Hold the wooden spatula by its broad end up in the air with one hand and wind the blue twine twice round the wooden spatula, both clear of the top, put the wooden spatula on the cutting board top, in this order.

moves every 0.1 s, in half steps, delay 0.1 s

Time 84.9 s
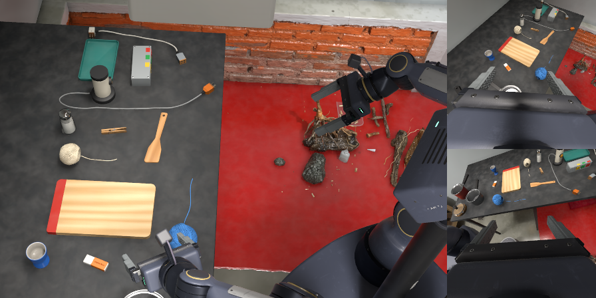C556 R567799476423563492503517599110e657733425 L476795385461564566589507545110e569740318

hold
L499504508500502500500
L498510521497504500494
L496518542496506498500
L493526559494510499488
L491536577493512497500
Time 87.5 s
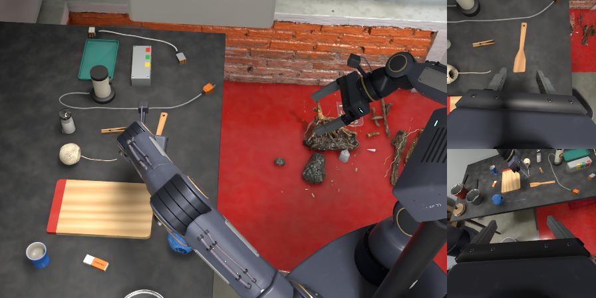C556 R567800476423563492503517599110e658733425 L464852487507586550599500485064e490763395

L499544533
L500526514
hold
L500500500
hold
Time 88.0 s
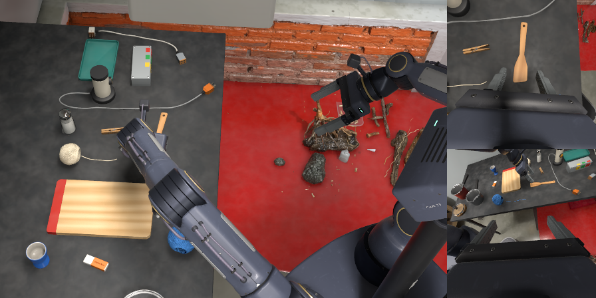C556 R567800476423563492503517599110e658733425 L464858492508587549599500484064e489769401

L499498498500500500496
L500506500
L501516504500500500487
L503534508
L501546509
L500550507
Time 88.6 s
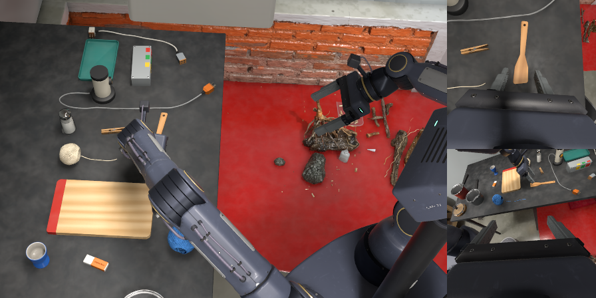C556 R567800476423563492503517599110e658733425 L464862493508587549599500484051e488772402

L501544504
L503534500
L503528498
L500516497
hold
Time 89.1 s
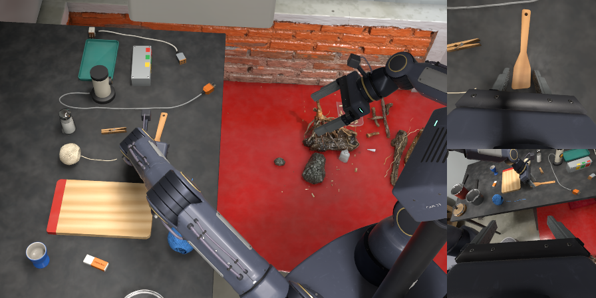C556 R567799476423563492503517599110e658733425 L464872494508587549599500484051e487778405

L500512497500500500500
hold
hold
L500510497498500501492
L500506497
L500500497498500501460
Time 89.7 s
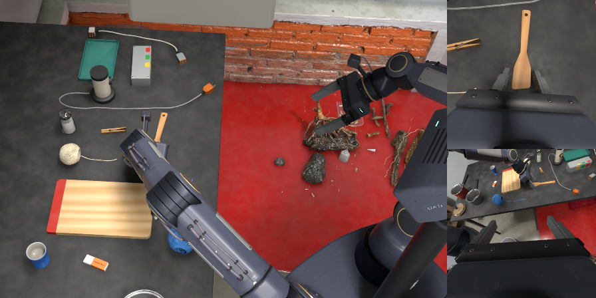C556 R567800476423563492503517598110e657733425 L464872494508586550599500484051e486778405

L500500497500500500460
L500500497500500500460
L499500498500500500490
L500500497500500500490
L500500497500500500490
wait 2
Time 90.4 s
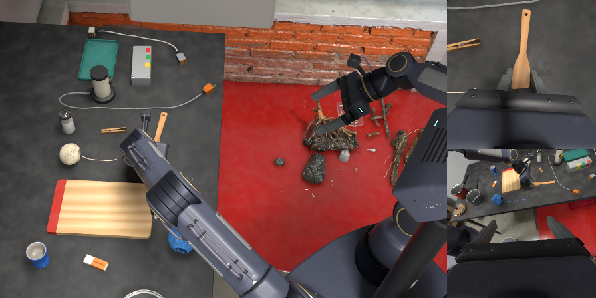C556 R567800476423563492503517598110e658733425 L464872494508587549599500484038e487778405

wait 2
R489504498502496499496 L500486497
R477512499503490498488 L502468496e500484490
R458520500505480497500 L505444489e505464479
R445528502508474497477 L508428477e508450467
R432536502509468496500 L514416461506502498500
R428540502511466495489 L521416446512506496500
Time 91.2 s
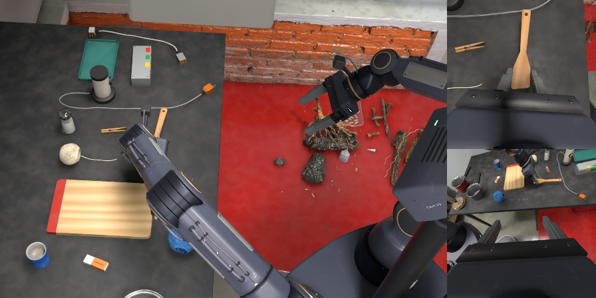C556 R557805477426565483489513598087e648732438 L465860491508586550599500484039e488768398

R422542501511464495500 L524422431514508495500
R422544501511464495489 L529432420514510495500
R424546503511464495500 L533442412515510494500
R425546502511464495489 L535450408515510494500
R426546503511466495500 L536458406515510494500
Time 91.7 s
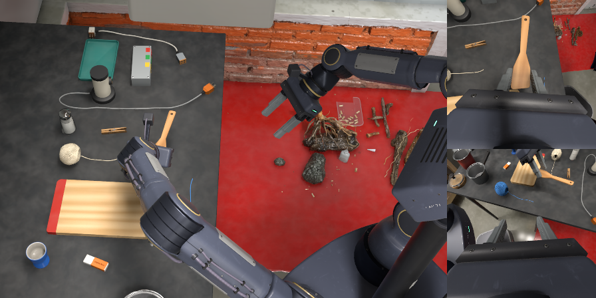C556 R539815478437571468461506592065e631736455 L471844475514580558597499478039e487756378

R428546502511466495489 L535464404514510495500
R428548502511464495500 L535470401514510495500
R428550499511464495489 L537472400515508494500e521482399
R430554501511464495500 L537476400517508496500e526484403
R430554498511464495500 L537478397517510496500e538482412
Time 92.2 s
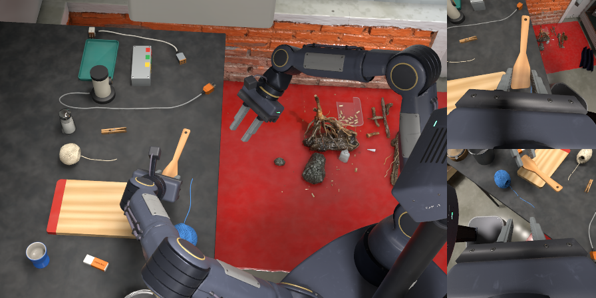C556 R520827479453577457434502575032e608747468 L480835450522571567596499470039e491748352

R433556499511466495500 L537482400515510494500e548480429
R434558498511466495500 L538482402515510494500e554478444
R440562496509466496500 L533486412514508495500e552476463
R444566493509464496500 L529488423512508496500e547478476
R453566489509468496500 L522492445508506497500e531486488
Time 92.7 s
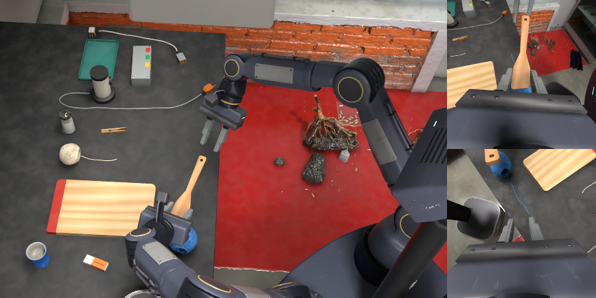C556 R503842478472583452414500551032e584765472 L488831425529561574593500464039e504742334

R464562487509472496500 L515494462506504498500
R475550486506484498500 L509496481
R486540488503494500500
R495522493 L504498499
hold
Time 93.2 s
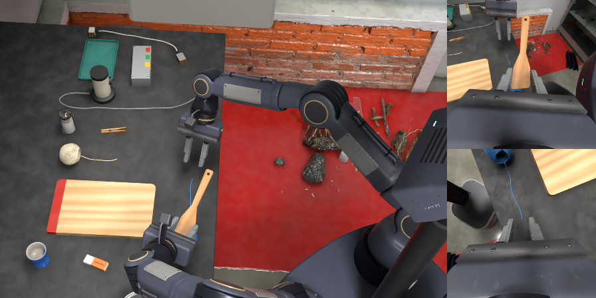C556 R493858475484587452405500532032e569781470 L491830417532557575592500461039e510739333

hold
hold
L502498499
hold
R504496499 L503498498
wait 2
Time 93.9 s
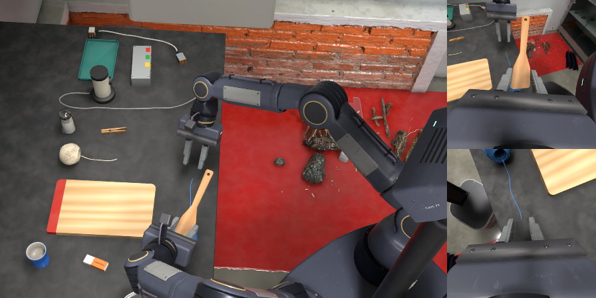C556 R493858475484587453405500533032e569781470 L491830417532557575592500461039e510739333

hold
R500506490500500500497
R498518480500498500500
R496532466500496500500
R493542463500496500500
R495544469
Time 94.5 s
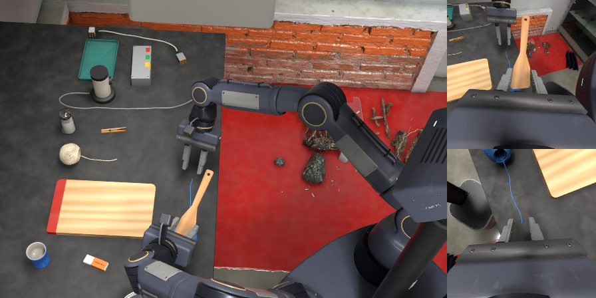C556 R492862472484587452405500531030e568782469 L491830417532557575592500461039e510739333

R499542481500498500497
R500532493
R500526497501500502497
R503512500
R504504499500500500497
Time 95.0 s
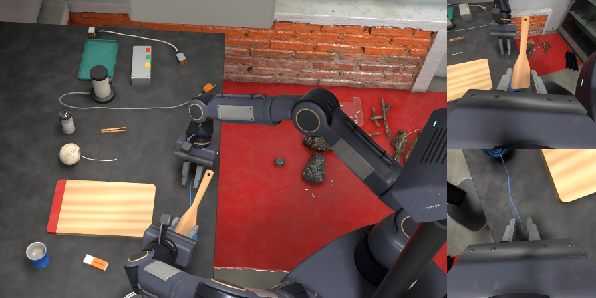C556 R491872467485587452405500530023e566786468 L491830417532557575592500461039e510739333

hold
R503502500500500500497 L503498500
R503502500
R503502500500500500497
hold
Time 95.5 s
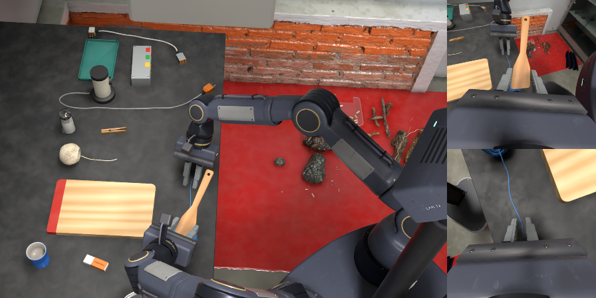C556 R491872467485587452405500530017e566786469 L492830417532557575592500461039e510739333

R503502500500500500497
hold
R502502499500500500497
hold
R502502499500500500497
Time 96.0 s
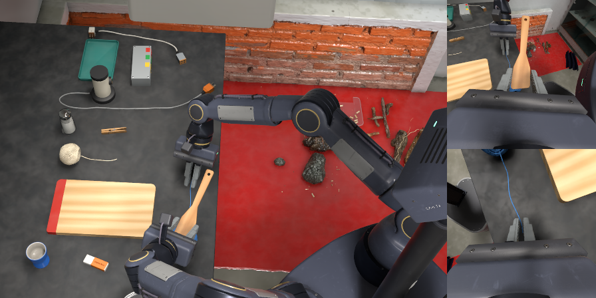C556 R491872467485586452405500530008e565787469 L492830417532557575592500461039e510739333

hold
R503502498500500500497
hold
hold
R506488498
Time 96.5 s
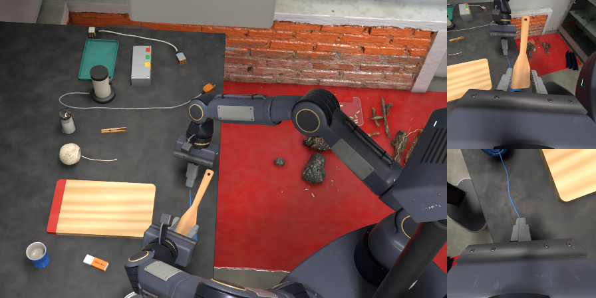C556 R491872467485586452405500530000e565787469 L492830417532557575592500461039e510739333

R511474495
R520454486497500502500
R531440478492502503500
R545432470489504505500
R558430461485504506500
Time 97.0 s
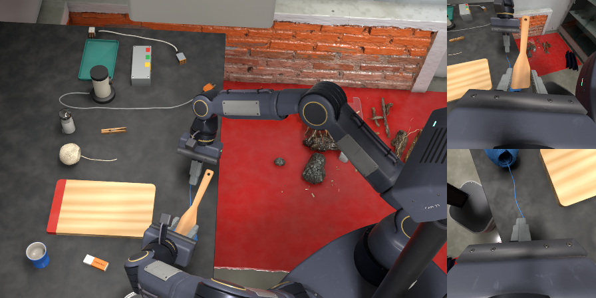C556 R496862464483585449405500531000e573775470 L492830417532557575592500461039e510739333

R565428454482504506500
R567430450482504506500
R564432449482506506500 L502498499
R560432447482504506500 L503498500
R557428445482504506500 L506498508504500499500
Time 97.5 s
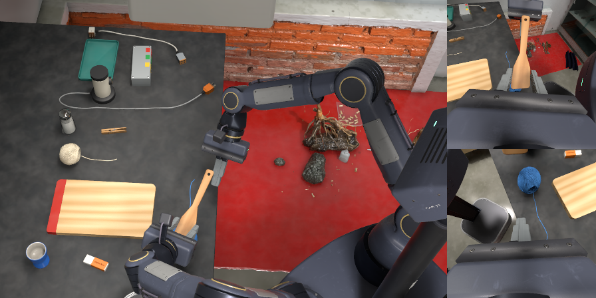C556 R510847453477576440406499535000e588760471 L492830417532557575592500461039e510739333

R549422445483504507500 L511498519508500497500
R536420450485504506500 L516498530513500494500
R520426456486502505500 L519496538515500494500
R506440467490502503500 L518498532514500495500
R499454478 L513498522509498496500
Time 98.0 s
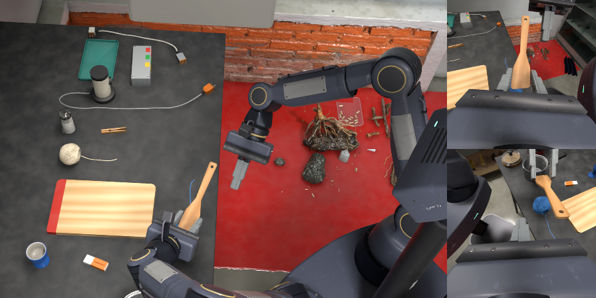C556 R520828440470566431408499539000e603748468 L494830422534550580592499461039e504743331

R497472490 L508498511
hold
L503498500
hold
hold
hold
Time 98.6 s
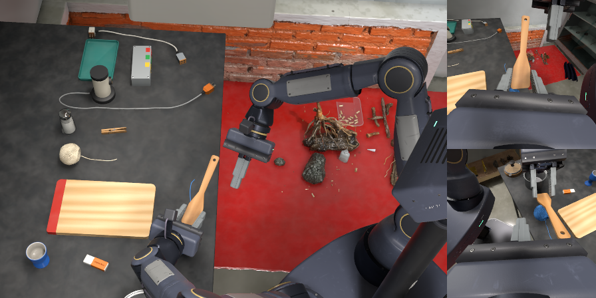C556 R519822438470565430408500539000e605746466 L496830425534546582592499462039e502745331

R494504509504498499510 L498496487
R483510522509494499500 L492496471
R468518538517490496500 L481494450
R457524550524486495517 L475492437
R447532560530484494500 L472490429498502501500
R440540567534482493512 L474490433
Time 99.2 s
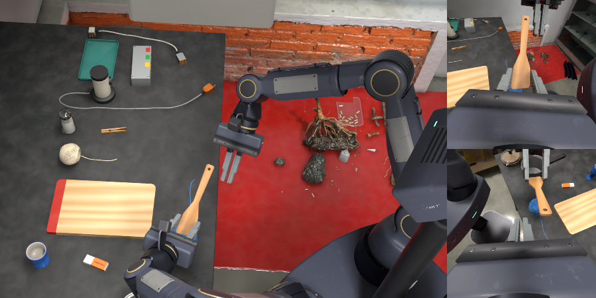C556 R513825445476572435406498533014e597750466 L492829417534546582592499462039e506742330

R440548567534482493500 L480492448
R442556566534480493505 L487494465
R445566561534480493500 L496496481
R451572552535482494500
R465576537533484494500
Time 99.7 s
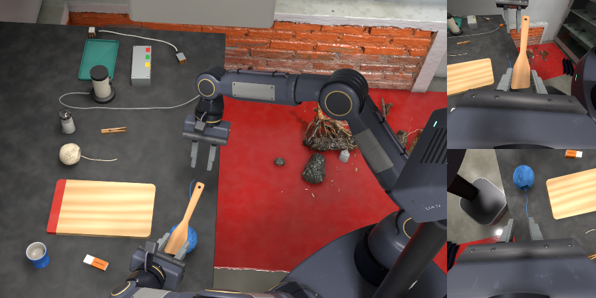C556 R497840463493591459401498514031e571768462 L487827405535547581592499461039e510740330

R476576525530484494500
R488566511520488498500
R496548501512494499500
R502524499
hold
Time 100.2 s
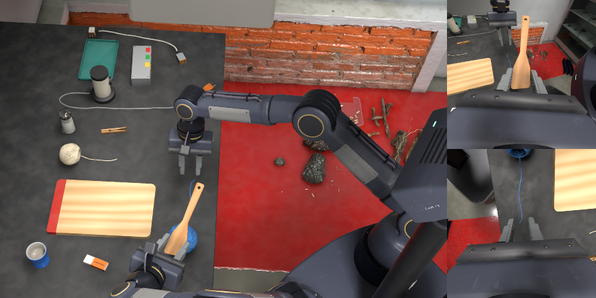C556 R492857467500597476400501504031e563776458 L487827405535547581592499461039e510740330

hold
hold
R502510496501502502497
R503524493501504502496
R503542488500504500500
R503552488498506501497
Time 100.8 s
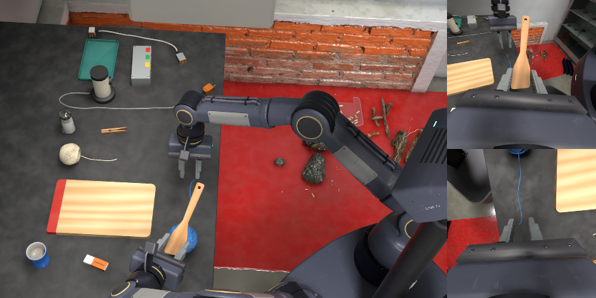C556 R491860466499597476400500506027e562776458 L487827405535547581592499461039e510740330

R505552489
R504542495500502500497
R502532496
R502522499500500500497
R503512500
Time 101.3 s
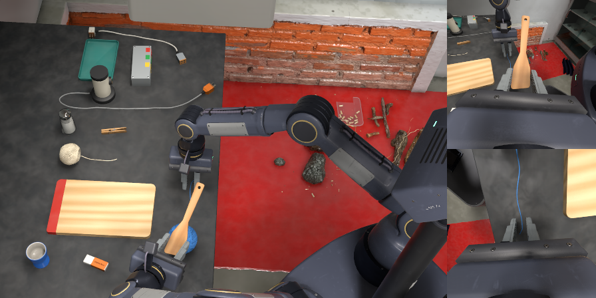C556 R492871464498597476400500508020e561780458 L487827405535547581592499461039e510740330

hold
hold
hold
R503502500501500502497
hold
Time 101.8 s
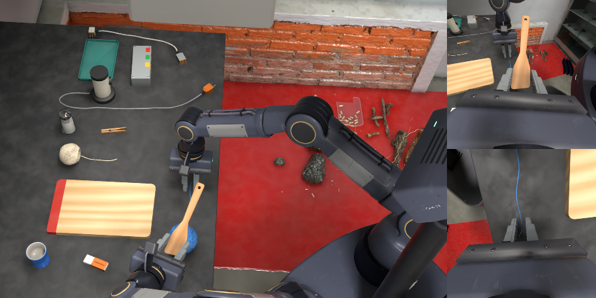C556 R492872464498597475400500508015e560781458 L487827405535547581592499461039e510740330

R503502500500500500497
hold
R500502500500500500497
hold
R503502500501500502497
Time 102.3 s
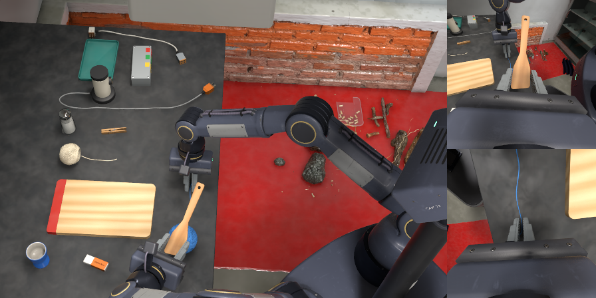C556 R492872464498597475400500508007e560781458 L487827405535547581592499461039e510740330

hold
hold
hold
hold
R503502498500500500496
hold
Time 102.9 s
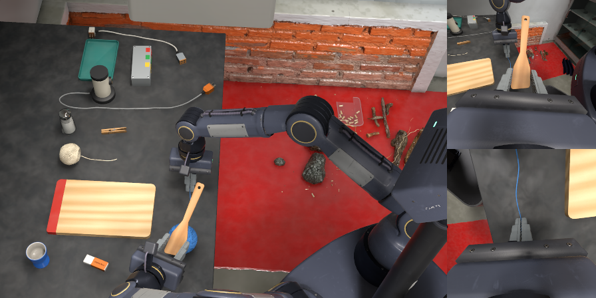C556 R492872464498597476400500508000e561781458 L487827405535547581592499461039e510740330

R502502499
hold
R502492499
R502478499
R502464499500500500500
R502462499
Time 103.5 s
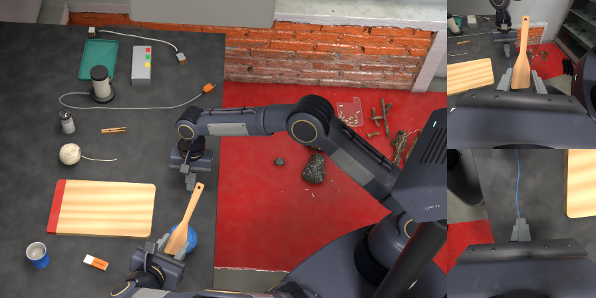C556 R492870464498597476400500508000e561780458 L487827405535547581592499461039e510740330

R503470500
R503484500
hold
R502498499
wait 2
R509488496
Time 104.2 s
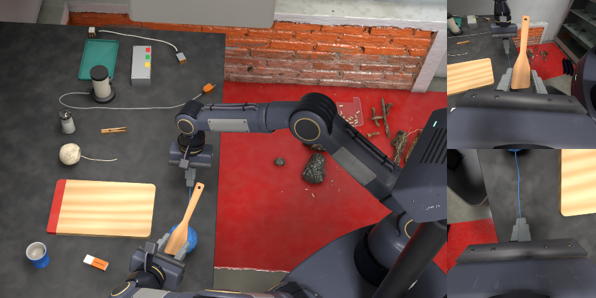C556 R492865464498597476400500508000e562777458 L487827405535547581592499461039e510740330

R516474491
R527460483492504503500
R541454475485508503500
R554450469476512505500
R561446461470514506500
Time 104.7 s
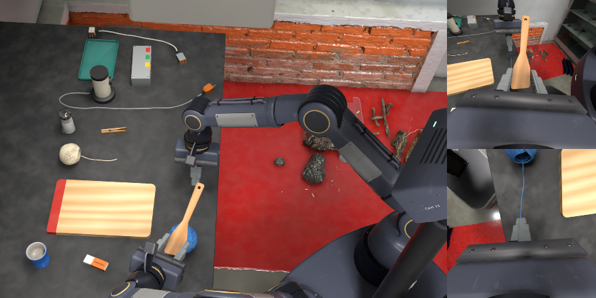C556 R496859461496596471401499511000e567769459 L487827405535547581592499461039e510740330

R561444459469516508500e578450537
R563442458469516508500 L503500500
R559440455469516508500 L508500511
R556438455469516508500 L514502527
R549434455469514508500 L524504547
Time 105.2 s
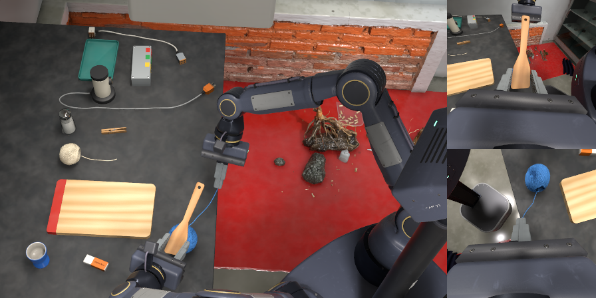C556 R511844451484584449403497525000e587756466 L487827406535547581592499461039e510740330

R542430455469514508500 L530506562
R529430457470514506500 L532506568e474516499
R518432463472512505500 L532506568e470520499
R506444474481508504500 L524504551e476516500
R497458482 L517502534e482510503
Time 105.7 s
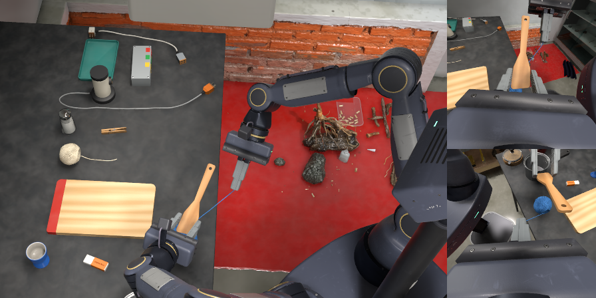C556 R520827440472568432407499538000e603748468 L494829421535547581592499461039e504744330

R497474490 L509500516e490504503
R499490496498500501500 Le496502501
hold
hold
L504498499
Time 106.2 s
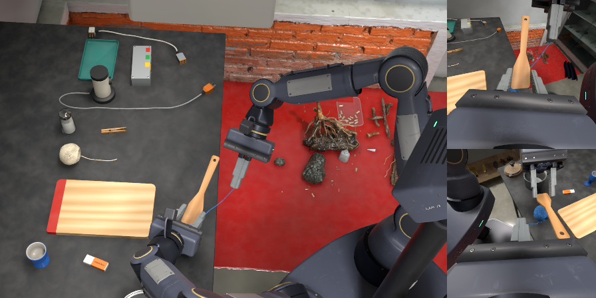C556 R519822438470564430408500539000e605747467 L495830425535547581592499461039e502745331

hold
hold
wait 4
R500480490
R494460482
R478438479 L502498499
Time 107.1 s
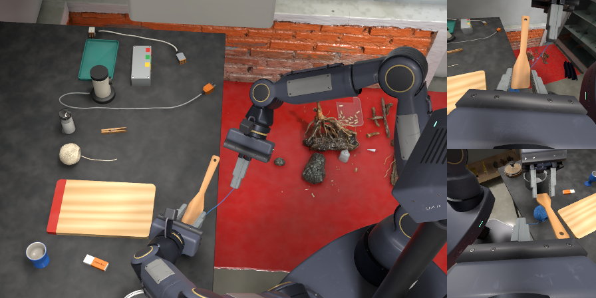C556 R519819437470564429408500539000e606746465 L496830426535547581592499461039e502745331

R460430482
R437432494
R420444505
R407466522500500500500
R407490535
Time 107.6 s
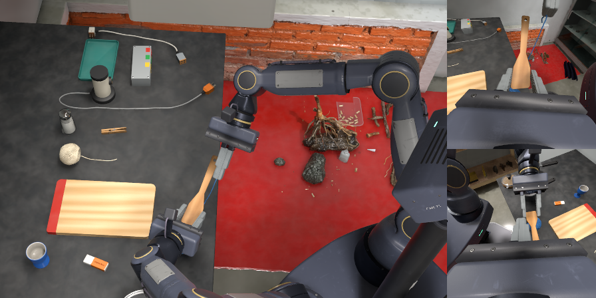C556 R506805435470564430408500539000e598747462 L496830425535547581592499461039e502745331

R410516547
R424538552
R445562557
R465578557
R492588550
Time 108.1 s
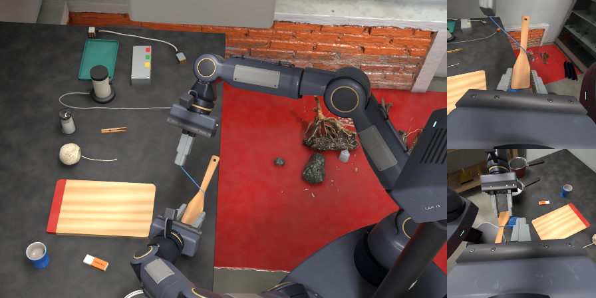C556 R485811446471564429408500539000e577763465 L495830425535547581592499461039e502745331

R513594542
R542590531
R561586520
R580570505
R590554492
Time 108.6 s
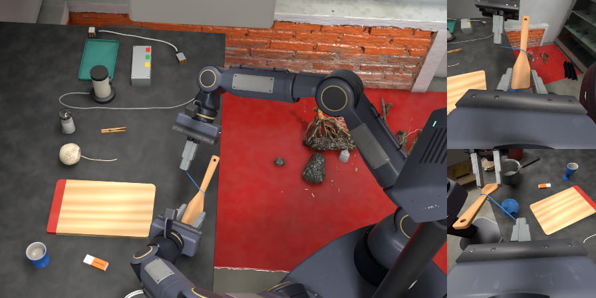C556 R492836456470564429408500539000e581771474 L496830425535547581592499461039e502745331

R600534478
R602514467
R596488456
R590468448
R574448442
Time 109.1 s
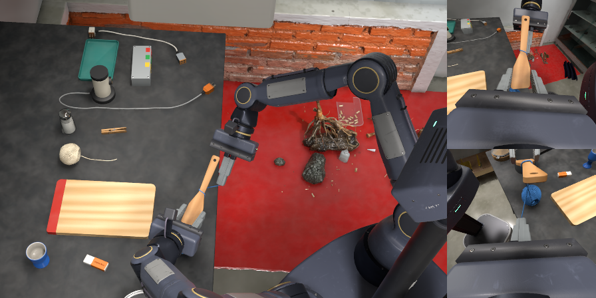C556 R514841450469564430408499540000e596760476 L496830425535547581592499461039e502745331

R559432441
R540416442
R521408446
R498404452
R475406461
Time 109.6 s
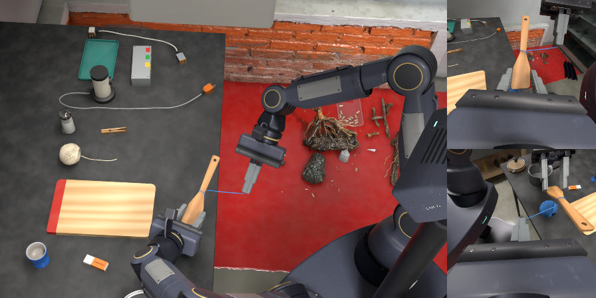C556 R527824436469564430408499540000e611745466 L496830425535547581592499461039e502745331

R453408472
R438416485
R423432499
R412446511
R404468524
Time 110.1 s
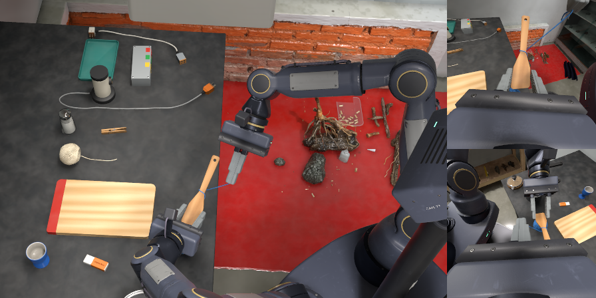C556 R514802430470565430408500539000e606742460 L496830425535547581592499461039e502745331

R404488534
R409514545
R418534554
R435554556
R452570556
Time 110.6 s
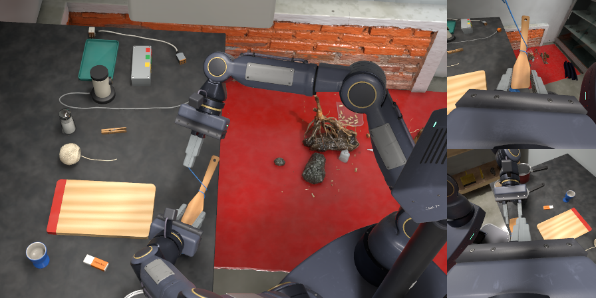C556 R490801440471564429408500539000e583756462 L495830425535547581592499461039e502745331

R476584556
R500592549
R525592539
R546586526e531512540
R565572512
